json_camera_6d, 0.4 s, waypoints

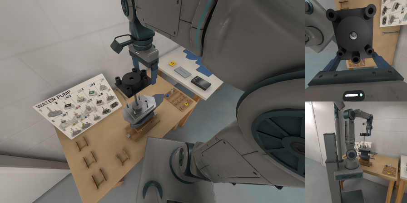R -33 -114 434, 0 58 82, -67 -60 43, 100. Base. Head 9 55. Camera 741, 0 -58 -82
{"arm": {"position": [-0.033, -0.114, 0.434], "rotation": [-0.738, 0.553, -0.387, -0.675, -0.603, 0.426], "gripper": 0.100}, "base": [0.000, 0.000, 0.000], "head": [0.153, 0.958]}

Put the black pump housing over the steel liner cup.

{"arm": {"position": [-0.033, -0.043, 0.536], "rotation": [-0.738, 0.552, -0.389, -0.675, -0.603, 0.424], "gripper": 0.092}, "base": [0.000, 0.000, 0.000], "head": [0.153, 0.958]}
